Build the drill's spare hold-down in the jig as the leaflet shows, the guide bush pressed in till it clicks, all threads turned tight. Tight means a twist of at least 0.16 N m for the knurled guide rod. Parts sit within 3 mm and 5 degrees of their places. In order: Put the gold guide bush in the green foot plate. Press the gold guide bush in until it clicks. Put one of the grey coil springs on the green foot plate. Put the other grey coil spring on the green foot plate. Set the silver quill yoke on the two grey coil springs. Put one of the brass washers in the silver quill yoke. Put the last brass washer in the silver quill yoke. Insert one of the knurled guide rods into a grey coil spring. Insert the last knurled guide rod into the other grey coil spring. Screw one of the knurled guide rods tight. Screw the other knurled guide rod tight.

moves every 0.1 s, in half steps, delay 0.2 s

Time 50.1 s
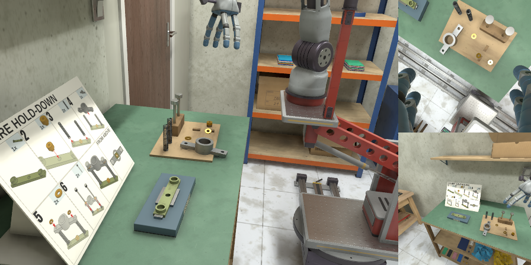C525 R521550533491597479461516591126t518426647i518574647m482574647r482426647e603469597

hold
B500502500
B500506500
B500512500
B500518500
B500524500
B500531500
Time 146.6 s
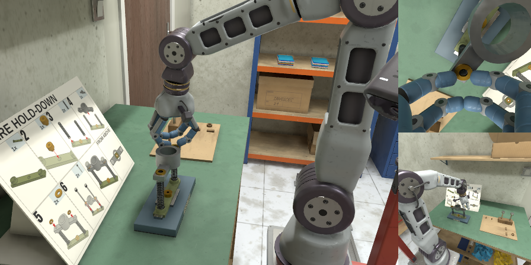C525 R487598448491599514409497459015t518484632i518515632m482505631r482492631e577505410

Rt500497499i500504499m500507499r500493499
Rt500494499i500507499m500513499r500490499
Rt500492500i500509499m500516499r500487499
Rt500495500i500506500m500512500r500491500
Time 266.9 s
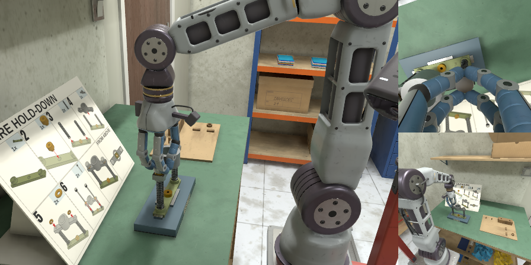C525 R483594413500600500457500410000t518493647i518507648m482507647r482493648e574505411

R500498500500544500500t499530479i500456464m500459467r500543464
R500498500500588500500t499524485i500462473m500465476r500537474
R500498500502612501500t499522487i500464475m500467478r500535476
R500498500502616501500t499524485i500462472m500465475r500537473
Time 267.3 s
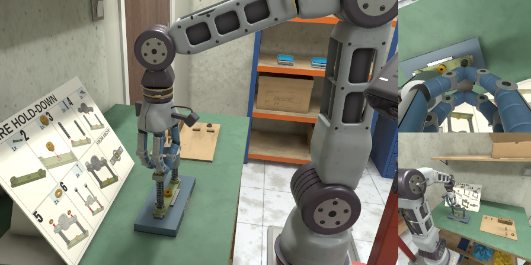C525 R483594413500600500448500415000t519496645i518505647m482505645r482496646e574505411

R500500500500618500500t499527482i500459468m500461471r500541468
R500500500500618500500t499530479i500456463m500458466r500544463
R500500500500618500500t499531477i500454460m500457463r500545461
R500498500502618501500
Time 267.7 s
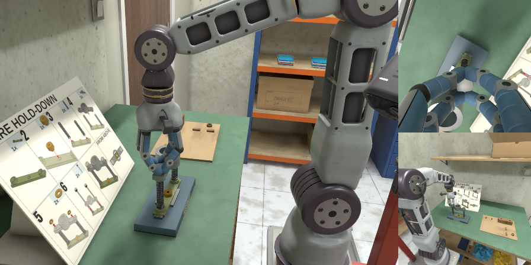C525 R483594413500600500403500477000t519496645i518505647m482505645r482495646e574505411

R500498500502618501500
R500498500502618501500
R500498500500618500500
R500500500500618500500
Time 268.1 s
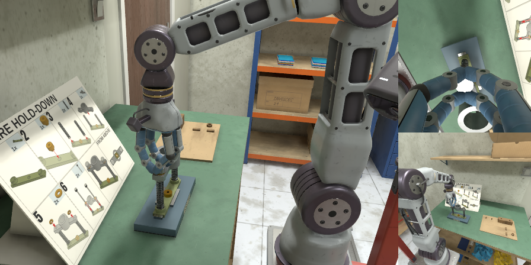C525 R483594413500600500417500555000t519496645i518505647m482505645r482496646e574505411

R500500500500618500500
R501498498502618501500
R501498498502618501500
R498498499502618501500
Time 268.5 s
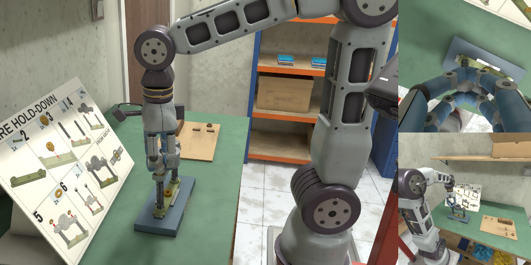C525 R483594413500600500483500599000t519496645i518505647m482505645r482496646e574505411

R500500500500618500500t500526482i500459468m500462471r500539469
R500500500500618500500t500526484i500461470m500463473r500538471
R500500500500618500500t500529480i500458465m500459468r500541466
R500500500500612500500t499532477i500455460m500456463r500544461
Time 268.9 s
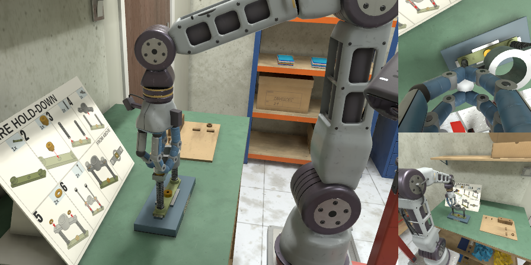C525 R483594413500600500560500580000t519496645i518504646m482506646r482497646e574505411

R500500500500574500500
R500502500500532500500
hold
hold
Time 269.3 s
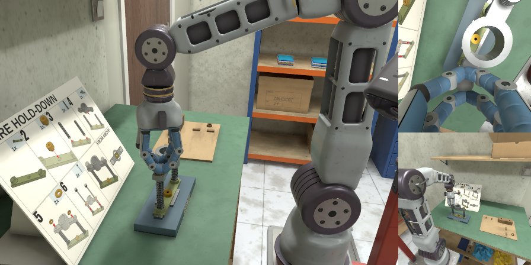C525 R483594413500600500598500520000t519495645i518504646m482506646r482497646e574505411

Rt500531478i500456462m500456464r500543463
Rt500522485i500466474m500466476r500533475
Rt500504496i500490492m500489493r500508493
Rt499490501i500510499m500509500r500489500
Rt499489502i500513501m500510501r500486501
Ri500512502m500510502
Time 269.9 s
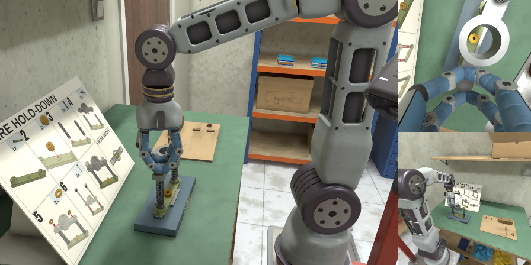C525 R483594413500600500598500519000t519494645i518505645m482507645r482496645e574505411

Rt500495501i500510502r500491502
Ri500503501r500497501
Rt500499500i500501500m500502500r500498500
R500494500t500495500i500503500m500505500r500496500
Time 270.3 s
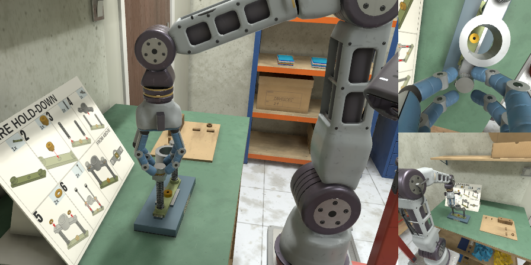C525 R483594413500600500598500519018t518483647i518517647m482516646r482483647e574505411

R500490500500496500500t500492500i500507500m500508500r500493500
R503486495500474500500
R508488491500448500500m500504500
R512492489500430500500t500499500
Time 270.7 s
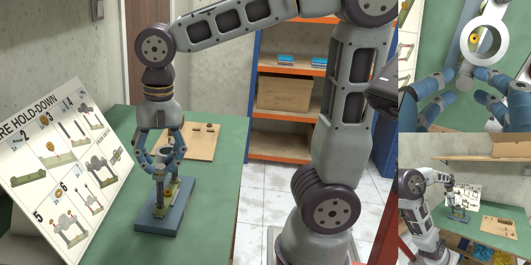C525 R483593413500600500598500521028t518477647i518522647m482522647r482478647e574505411

R512498489500426500500
R511500491500438500500
R508500491500456500500
R506500494500476500500
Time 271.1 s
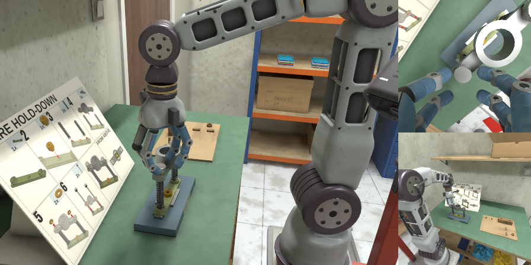C525 R486592411500600500578500563033t518475647i518525647m482524647r482476647e577505411

hold
hold
hold
hold
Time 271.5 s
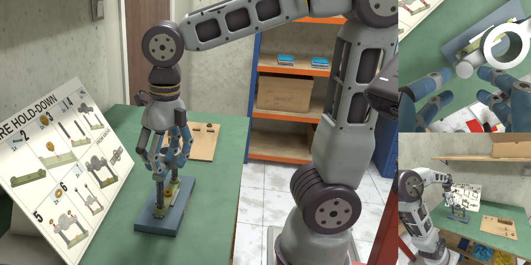C525 R487592410500600500567500574033t518475647i518525647m482524647r482476647e578505411

R499508502
R499516502
R500520500
R502518501
R502514501
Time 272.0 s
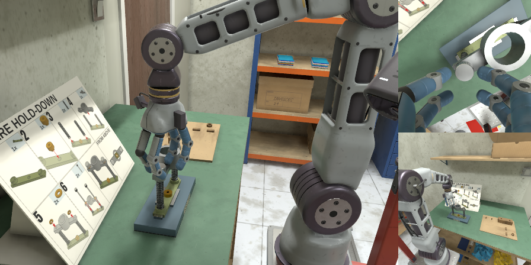C525 R486594410500600500568500574033t518475647i518525647m482524647r482476647e577505411

R500506500
hold
Rt500502500i500498500m500498500r500502500
Rt500505500i500495500m500495500r500506500
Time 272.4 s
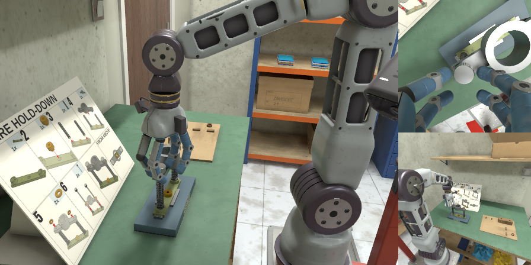C525 R487595410500600500568500574033t518475647i518524647m482524647r482476647e577505411

Rt500505500
Rt500505500i500495500m500495500r500506500
Ri500495500m500495500r500506500
Rt500500499i500499500m500495500r500506500
Rm500495500r500506500
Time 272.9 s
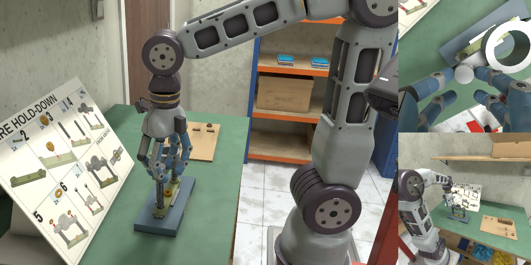C525 R487596410500600500568500574025t518480647i518520647m482520647r482481647e577505411

Rm500495500r500506500
Rm500495500r500506499
Rt500499501m500495500r500506500
Rm500495500r500506500
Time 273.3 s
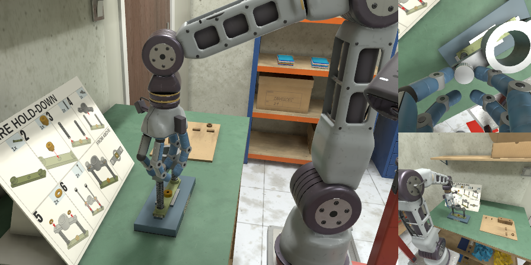C525 R487596410500600500568500574025t518479646i518520647m482514647r482488647e577505411

Rm500495500
Rm500495500
Rt500508497i500489496m500490495r500510495
Rt500522491i500470486m500473483r500528482
